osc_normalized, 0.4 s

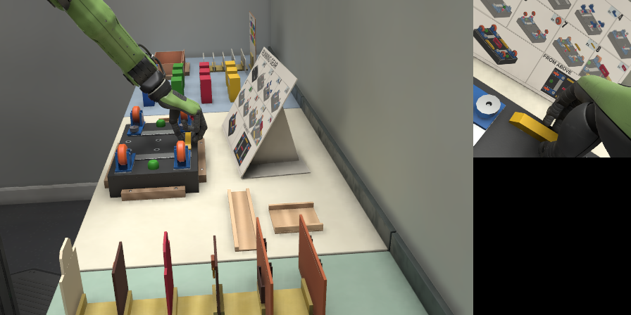R 192 -592 75, 2 0 -100, 42 -91 1, 21, tips 15 29 124, 24 64 125, 7 64 126, -10 40 66. Base. Camera -968 -1178 566, 86 33 -39, 35 -94 -3

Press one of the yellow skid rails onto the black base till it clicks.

[-0.023, 0.059, 0.109, 0.004, 0.012, 0.000, 0.57, 0.000, 0.000, 0.000, 0.000, 0.000, 0.000, 0.000, 0.000, 0.000, 0.000, 0.000, 0.000, 0.000, 0.000, 0.000]
